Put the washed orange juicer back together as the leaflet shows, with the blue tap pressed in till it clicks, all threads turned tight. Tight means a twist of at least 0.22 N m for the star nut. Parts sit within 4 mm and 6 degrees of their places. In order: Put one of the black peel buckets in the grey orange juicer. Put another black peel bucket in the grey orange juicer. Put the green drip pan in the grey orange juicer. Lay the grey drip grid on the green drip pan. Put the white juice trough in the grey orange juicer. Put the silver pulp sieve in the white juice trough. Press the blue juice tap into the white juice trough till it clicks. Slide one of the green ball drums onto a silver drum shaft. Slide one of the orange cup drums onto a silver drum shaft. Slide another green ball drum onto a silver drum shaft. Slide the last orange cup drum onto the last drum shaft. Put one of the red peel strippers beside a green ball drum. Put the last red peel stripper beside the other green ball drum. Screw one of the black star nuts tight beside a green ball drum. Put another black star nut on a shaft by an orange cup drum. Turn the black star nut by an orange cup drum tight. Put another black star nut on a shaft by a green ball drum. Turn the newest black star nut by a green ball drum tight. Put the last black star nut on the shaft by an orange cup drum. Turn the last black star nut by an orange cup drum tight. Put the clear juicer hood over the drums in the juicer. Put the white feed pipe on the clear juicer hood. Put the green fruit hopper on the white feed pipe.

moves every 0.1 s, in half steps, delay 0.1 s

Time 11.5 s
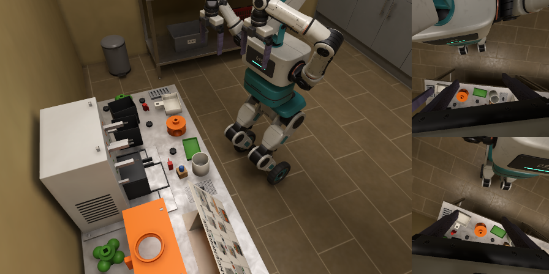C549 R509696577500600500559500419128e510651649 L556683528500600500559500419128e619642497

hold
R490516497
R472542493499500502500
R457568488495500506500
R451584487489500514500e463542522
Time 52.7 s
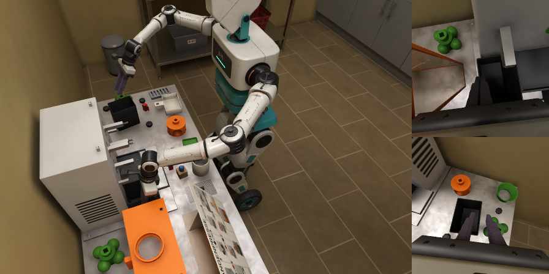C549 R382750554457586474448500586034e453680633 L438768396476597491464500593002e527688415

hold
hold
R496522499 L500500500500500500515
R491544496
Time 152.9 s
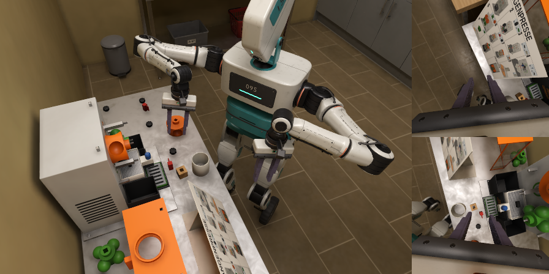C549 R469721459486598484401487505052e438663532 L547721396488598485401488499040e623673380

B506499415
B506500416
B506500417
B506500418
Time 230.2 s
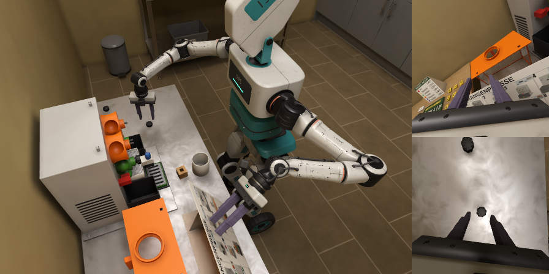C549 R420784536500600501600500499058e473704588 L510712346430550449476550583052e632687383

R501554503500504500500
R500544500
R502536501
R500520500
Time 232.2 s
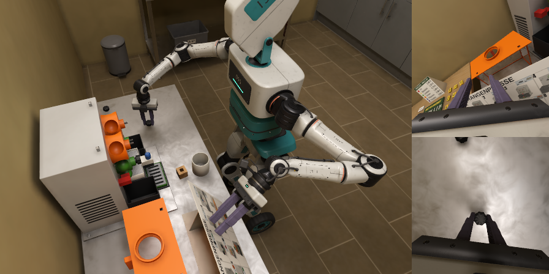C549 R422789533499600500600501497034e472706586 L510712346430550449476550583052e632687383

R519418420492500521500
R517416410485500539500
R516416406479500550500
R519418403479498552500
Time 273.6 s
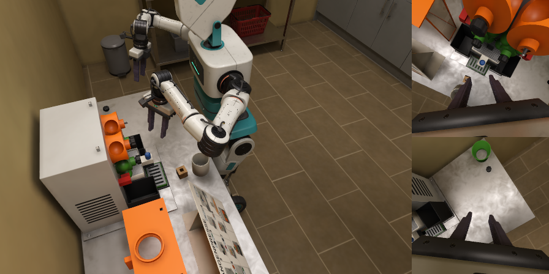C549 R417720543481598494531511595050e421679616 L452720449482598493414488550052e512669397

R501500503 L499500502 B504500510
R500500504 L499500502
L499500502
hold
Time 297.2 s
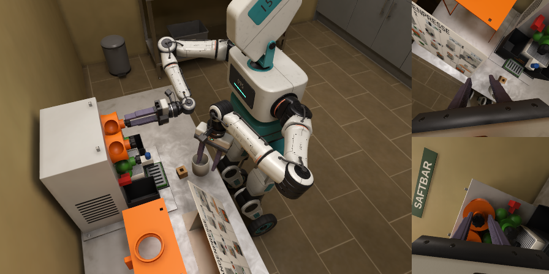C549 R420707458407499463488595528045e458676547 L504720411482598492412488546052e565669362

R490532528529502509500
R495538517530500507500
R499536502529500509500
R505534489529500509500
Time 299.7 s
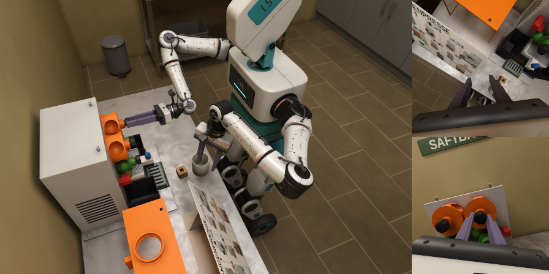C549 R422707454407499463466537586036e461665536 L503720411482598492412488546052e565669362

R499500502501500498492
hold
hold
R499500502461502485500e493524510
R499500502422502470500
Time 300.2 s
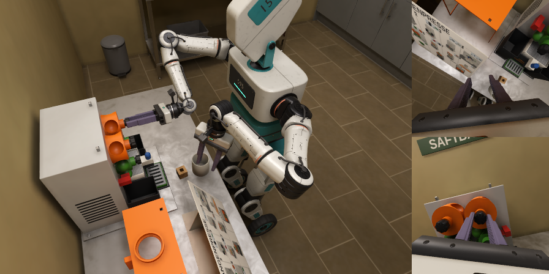C549 R422707454407500463466541585036e460666537 L503720411482598492412488546052e565669362

R499500502409500464500
R499500502409500464500e492558527
R499502502409500464500
R499502502409500464500
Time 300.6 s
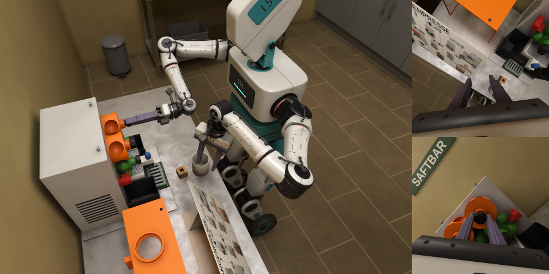C549 R422707454407499463482587545036e458677542 L503720411482598492412488546052e565669362

R501502503409500464500e501560522
R501502503407500463500
R501502503405500462500
R499500502527500512500e498478495
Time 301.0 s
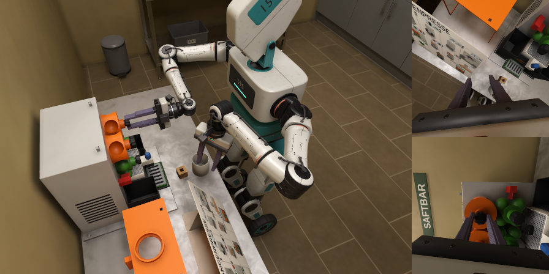C549 R422707454407500464511595471037e459694548 L503720411482598492412488546052e565669362

R500500500567500527500
hold
hold
hold
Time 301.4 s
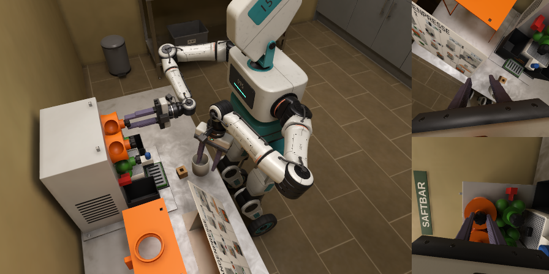C549 R422707454407500464503600491036e458687546 L503720411482598492412488546052e565669362

R501500498485500495500
R501500498472500490500
R501500498477498492500
hold
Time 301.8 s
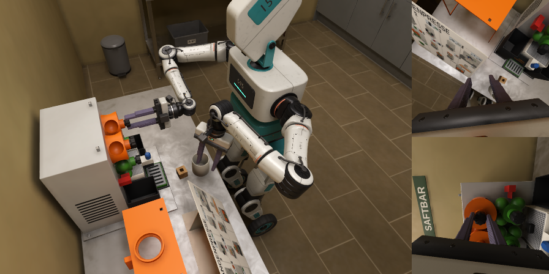C549 R422707454407500464507598480036e459690547 L503720411482598492412488546052e565669362

R500500500496500498500
hold
R500500500496500498500
R500500500483500495500
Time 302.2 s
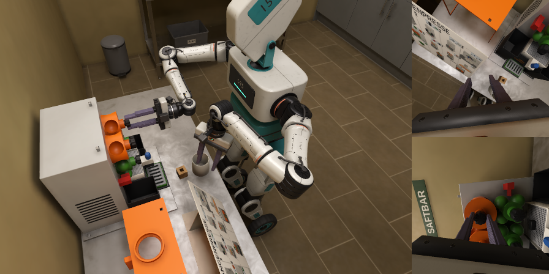C549 R422707454407499464508597478035e459690547 L503720411482598492412488546052e565669362

R500500500470500489500
R500500500478500490500
R499500502
hold
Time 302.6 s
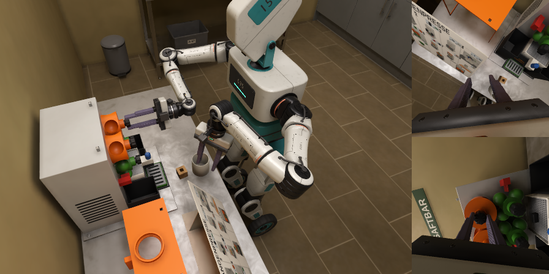C549 R422707454407500464513593465034e459693547 L503720411482598492412488546052e565669362

hold
R499500502485500495500
R499500502472500490500e502514505
R500500500477500492500
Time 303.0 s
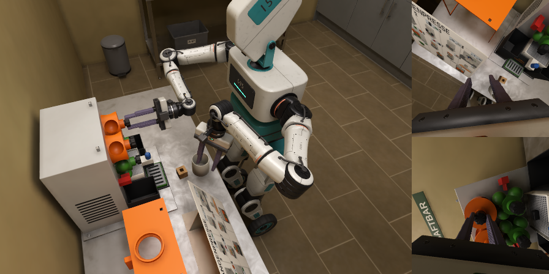C549 R422707454407499463517588456034e459695548 L503720411482598492412488546052e565669362

L500500500
R500500500495500498500
hold
R500500500496500498516
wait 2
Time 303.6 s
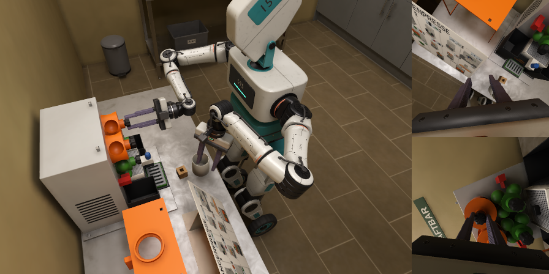C549 R422707454407499464518586453034e459695548 L503720411482598492412488546052e565669362

hold
R504500502 L499500497500498500540
R525500509500500500500 L492496483503484499540
R545502518505498502500 L484490467504470500540
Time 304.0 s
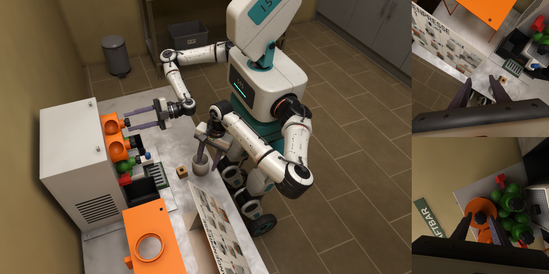C549 R423707454407499464518586452050e459696548 L503720410482598492411488544052e565669362

R537512530516492498500 L480484452504456500540
R516522542527484492500e502468575 L478478440505446498540
R499532552538476488500e510450605 L476476437507442499532
R489538559545472487500e524442624 L476478435507440499500
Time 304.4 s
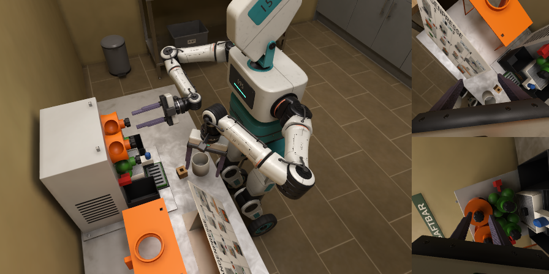C549 R429709460410506458523590464050e460693556 L499717401486599491402487515111e566669362

R485542563548472486500 L480480432505438498500
R487542564549472484500 L480480432505438498500
R486544566549470484500 L480480432505440498500
R486544566549470484500 L481480430504440500500e494488504
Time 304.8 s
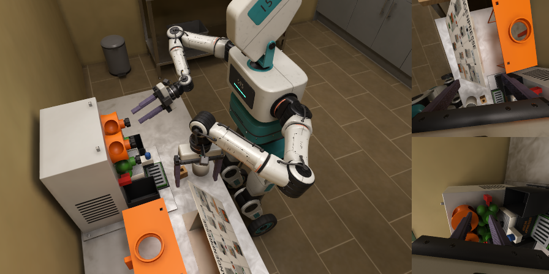C549 R426719476424536446537592509050e470679588 L494712384492599492408490463124e565668362

R486544566549470484500 L483482431504440500500e496484505
R486544566549470484500 L483484431507440499500e489490506
R485544568549470484500 L483486431507440499500
R487544569549470484500 L483488431505440498500
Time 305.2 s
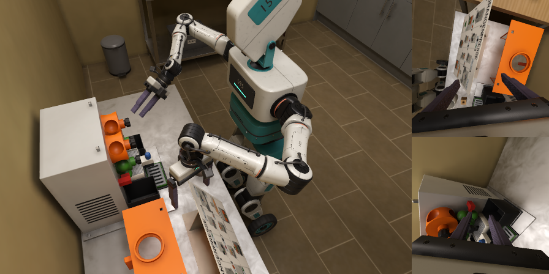C549 R423728489439560448540580544050e477673596 L491708371496600494430493429124e563665363

R489546569549470484500 L484492434504444500500
R491546570549470484500 L486498439504448500500
R492542567545472487500 L490504449503458499500
R494538558541476487500 L490506463501468498500
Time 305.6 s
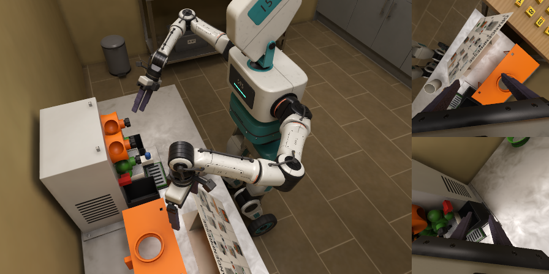C549 R420738506459584464533550580050e478668597 L487707355499600499470499404124e557665366

R496532549533480490500 L493506477500478500500
R498524539526484492500 L496506485500486500500
R499516526518490495500 L499504493
R497510516510494498500
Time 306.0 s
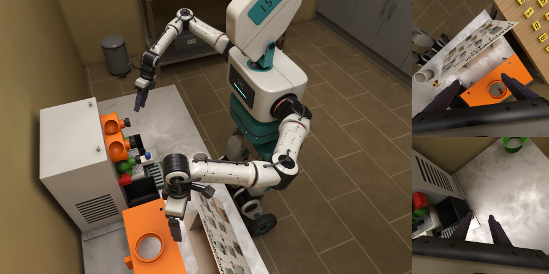C549 R419744516470593479523529593050e476667593 L486708350500600500485500401124e555665366

R499506508505498498500
hold
hold
B501500500
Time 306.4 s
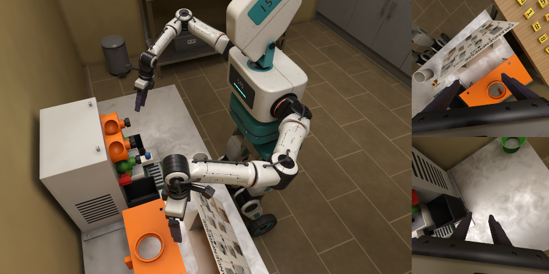C549 R419746517471594482522525594050e475667593 L485708350500600500485500401124e555665366

B509500500
B524500500
B539500500
B549500500
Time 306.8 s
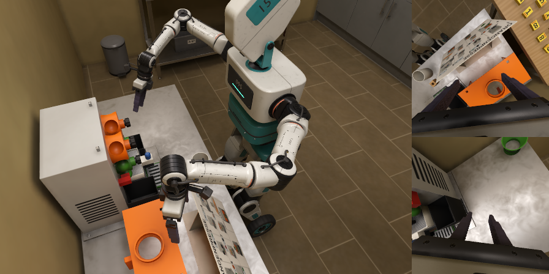C549 R413745514471594482522525594050e467667589 L480707348500600499485499401124e546665362

R498502499500500500500 B551500500
B545500500
B533500500
B517500500
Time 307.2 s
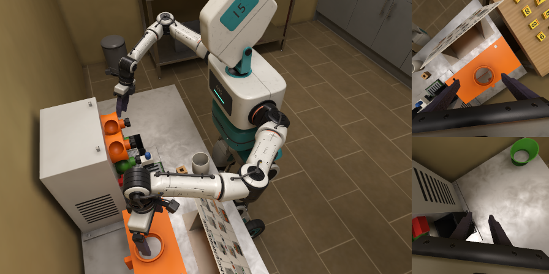C549 R393746506471594482522525594050e449667581 L460708339500600500485500401124e528665355

hold
hold
hold
hold
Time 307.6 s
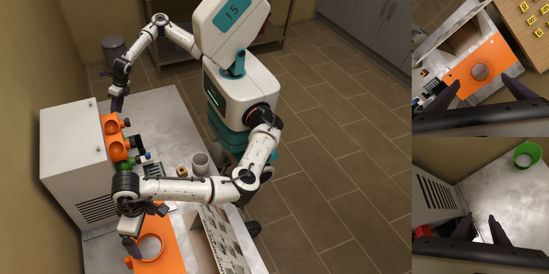C549 R392745505471594482522525594050e448667581 L459708338500600500485500401124e528665354

hold
hold
L500504500
L500524500
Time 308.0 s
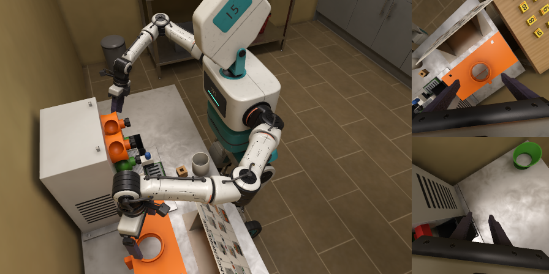C549 R391745505471594482522525594050e448667581 L458708338500600500485500401124e528665354

L500544500
L500542500
L502526501
L500510500
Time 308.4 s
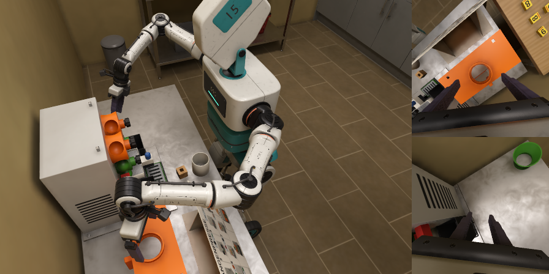C549 R391746505471594482522525594050e448667581 L458715338500600500485500401124e529668353

L500504500
hold
hold
hold
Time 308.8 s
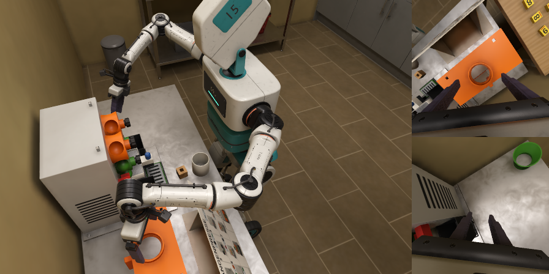C549 R391746505471594482522525594050e448667581 L458717338500600500485500401124e529669353

L497528501
L496556500
L496566500
L496562500
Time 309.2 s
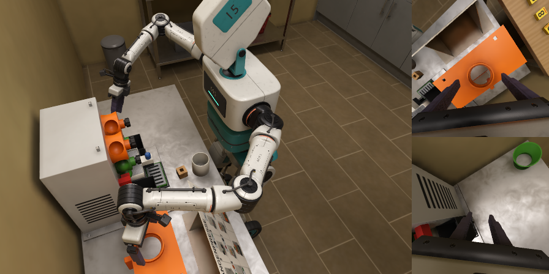C549 R391746505471594482522525594050e448667581 L458725338500600500485500401124e530672352

L497554501
L500542500e508510497
L500522500
hold
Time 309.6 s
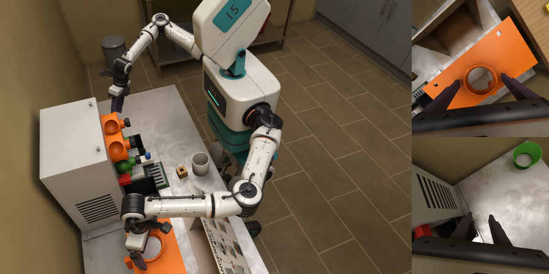C549 R391746505471594482522525594050e448667581 L457735338500600500485500401124e531676351

hold
L500500500500500500460
L500500500500500500460
L500500500500498500460
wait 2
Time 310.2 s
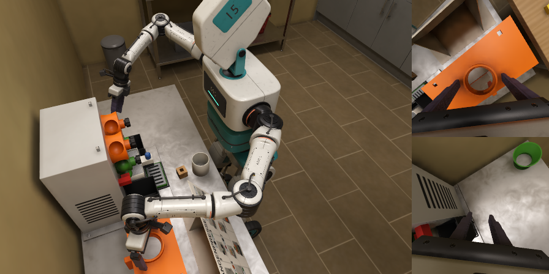C549 R391746505471594482522525594050e448667581 L457735339500600500486500401124e531676351

hold
hold
L500500500500502500460
L500500500500502500490
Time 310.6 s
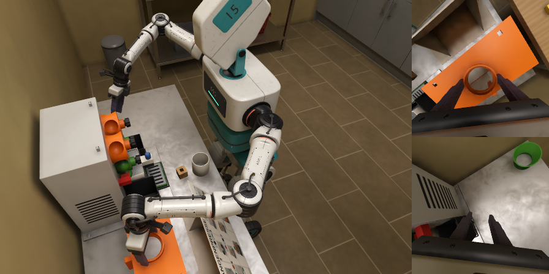C549 R391745505471594482522525594050e448667581 L457735339500600500486500401097e531676351

L500500500500500500490
L500500500500500500490
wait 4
L497470501
L491442500500502500500
L475426502499510502500
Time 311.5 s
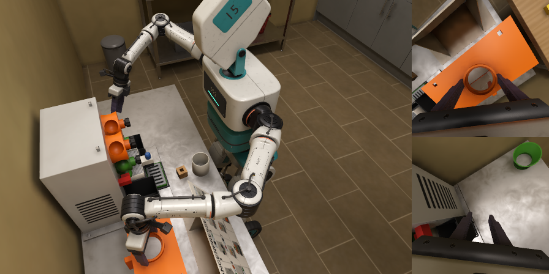C549 R391746505471594482522525594050e448667581 L457732338501600500485500401097e529674352

L465432504499522502500
L471456502499540502500
L482480501498554504500
L487490499499560502500
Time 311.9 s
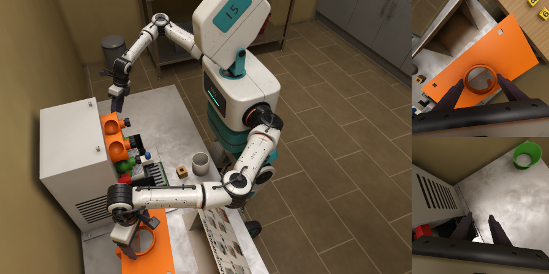C549 R391746505471594482522525594050e448667581 L451721339501600501462501407097e522670356

L487492501499560502500
L486494502499560502500e492490508
L487498501499560502500
L488498501499560502500
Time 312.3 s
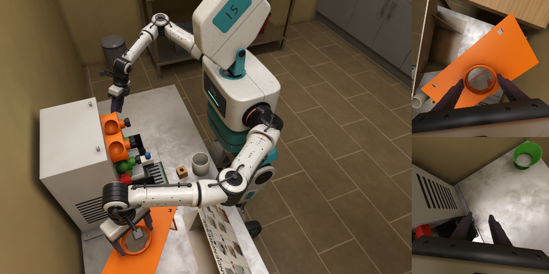C549 R391746505471594482522525594050e448667581 L448720339500600500424500435097e519669358

L488504501499560502500
L489506500499560502500
L491506500499560502500
L492506503499560502500
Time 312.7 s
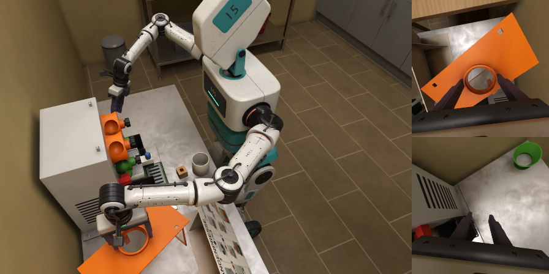C549 R391746505471594482522525594050e448667581 L446722339500600500404500471097e517670358

L495508502500560500500
L497508501500560500500e493500501
L497508501500558500500e497498501
L497506501501556503500e496502498
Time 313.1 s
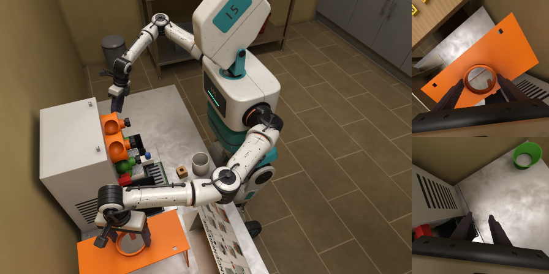C549 R391746505471594482522525594050e448667581 L445725339500600500403500524097e516671359

L497506501502550501500
L500506500500540500500
L499502502500532500500
L499500502502522501500
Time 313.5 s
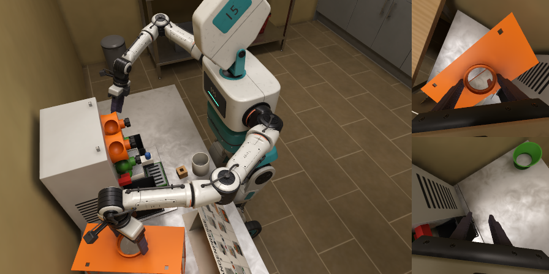C549 R391746505471594482522525594050e448667581 L444727339500600500416500554097e516673359

L499498502502514501500
L502498501500508500500
L502496501
hold
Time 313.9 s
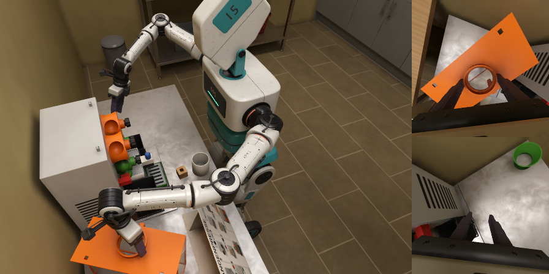C549 R391746505471594482522525594050e448667581 L444728339500600500424500565097e516673359

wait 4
L501494503
hold
L502494501500502500500
L502496501
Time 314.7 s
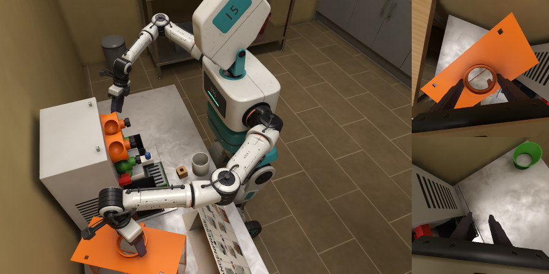C549 R391746505471594482522525594050e448667581 L444728339500600500424500565097e516673359

hold
L502498501503500499500
L502510501506500496500
L501524503510498493500
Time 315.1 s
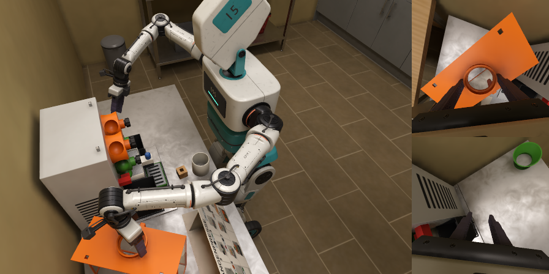C549 R391746505471594482522525594050e448667581 L444728339500600501425500566097e515674359

L501526503509498495500
L499520502506500496500
L500514500
L501510503
